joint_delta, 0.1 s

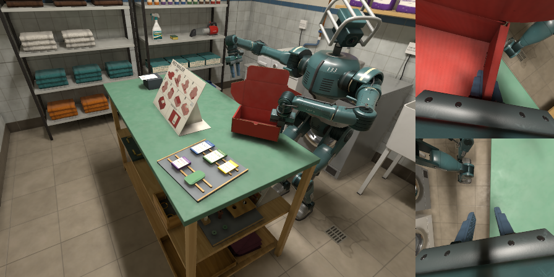R joints 102 87 -85 101 112 -106 -83, 352 -423 169, -8 29 -95, 98 22 -1, 40. L joints 84 30 -86 94 103 -88 -79, 427 72 50, -25 -18 -95, -62 79 1, 9. Torso joints 336. Base. Camera 1299 750 697, -44 -69 -57, -85 52 4

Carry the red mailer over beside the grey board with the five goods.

R496525510527491535626500 L493511503568476560705491 B500500500
